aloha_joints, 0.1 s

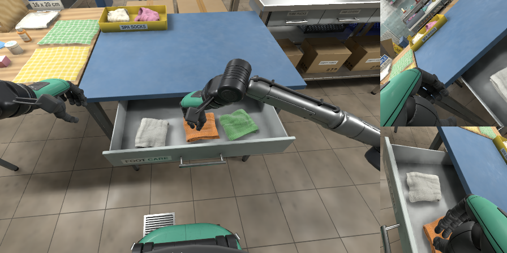R joints 57 43 -63 119 51 -73 25, 436 -53 842, -9 -8 -99, 74 67 -12, 3, tips 15 32 124, 21 50 125, 4 50 125, -13 51 122, -28 54 109. L joints 17 85 -20 132 46 -50 48, 466 268 901, 14 -2 -99, -98 15 -15, 37, tips 15 -21 124, 21 -72 125, 4 -73 125, -12 -73 122, -28 -75 109. Torso joints 227. Base. Head -5 47. Camera 136 -13 1267, 57 -5 -82, -8 -100 1
[0.289, 1.477, -0.348, 2.297, 0.810, -0.871, 0.842, 0.38, 0.015, -0.021, 0.124, 0.021, -0.072, 0.125, 0.004, -0.073, 0.125, -0.012, -0.073, 0.122, -0.028, -0.075, 0.109, 1.003, 0.750, -1.106, 2.074, 0.882, -1.272, 0.435, 0.04, 0.015, 0.032, 0.124, 0.021, 0.050, 0.125, 0.004, 0.050, 0.125, -0.013, 0.051, 0.122, -0.028, 0.054, 0.109, 0.227, 0.000, 0.000, 0.000, -0.080, 0.820]

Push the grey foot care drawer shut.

[0.290, 1.476, -0.348, 2.297, 0.809, -0.872, 0.842, 0.38, 0.015, -0.021, 0.124, 0.021, -0.072, 0.125, 0.004, -0.073, 0.126, -0.012, -0.073, 0.122, -0.028, -0.074, 0.109, 0.931, 0.813, -1.100, 2.198, 0.743, -1.269, 0.619, 0.00, 0.015, 0.038, 0.124, 0.021, 0.050, 0.125, 0.004, 0.050, 0.125, -0.013, 0.052, 0.122, -0.028, 0.054, 0.109, 0.227, 0.000, 0.000, 0.000, -0.080, 0.820]
